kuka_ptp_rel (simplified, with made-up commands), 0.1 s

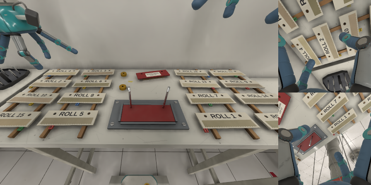R joints 110 63 -95 122 -69 74 71, 365 -186 228, 0 -1 -100, -100 -7 0, 67, tips 0 -43 123, 95 0 109, 0 38 123, -95 0 109. L joints 65 67 -65 106 -94 85 -106, 448 306 109, 0 0 -100, -93 -37 0, 67, tips 0 43 124, 96 0 108, 0 -38 124, -96 0 108. Torso joints 485. Base. Head 0 43. Camera 160 0 234, 73 0 -68, 0 -100 0

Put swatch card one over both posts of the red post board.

R: PTP_REL {A1 -1.83, A2 -0.14, A3 -0.02, A4 0.88, A5 -2.07, A6 -0.62, A7 -9.58}
R: GRIP(46.9)
R: SET_thumb({thumb_x 0.0, thumb_y 1.5, thumb_z -1.0})
R: SET_index({index_x -1.4, index_y 0.0, index_z 0.0})
R: SET_middle({middle_x 0.0, middle_y -12.4, middle_z -3.0})
R: SET_ring({ring_x 1.4, ring_y 0.0, ring_z 0.0})
L: PTP_REL {A1 -1.53, A2 0.33, A3 -0.75, A4 -1.36, A5 -0.69, A6 -1.72, A7 -7.39}
L: GRIP(47.2)
L: SET_thumb({thumb_x 0.0, thumb_y -2.5, thumb_z -2.0})
L: SET_middle({middle_x 0.0, middle_y 12.4, middle_z -4.0})
